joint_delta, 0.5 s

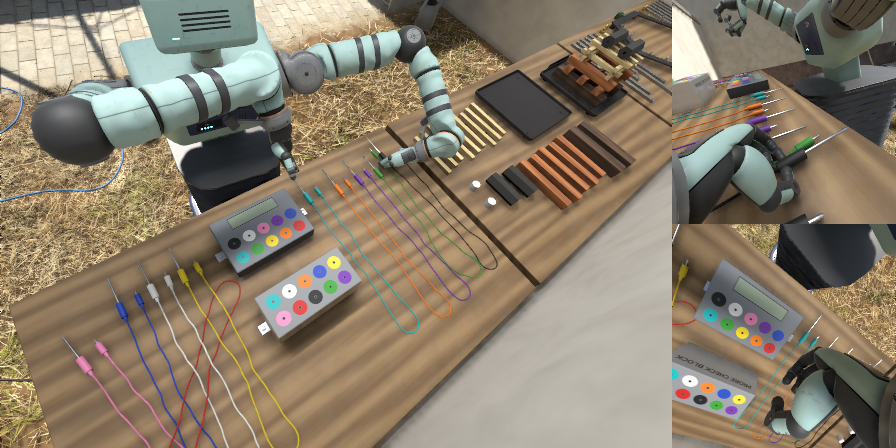R joints 140 37 -77 113 -118 97 89, 444 66 1034, 92 2 -40, -39 26 -88, 11, tips 14 23 91, 15 56 92, 5 37 63. L joints 53 105 -61 94 -66 107 70, 348 426 819, -55 -10 -83, -17 98 0, 1, tips 15 -30 88, 15 -50 90, 5 -36 59. Torso joints 119. Base. Camera 794 -104 1584, -35 32 -88, 46 88 14

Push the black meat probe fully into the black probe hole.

R500501500501500500500499t500500500i500500500m500500500 L581435575458519566482499t501494499i501507498m500500496 B500500500
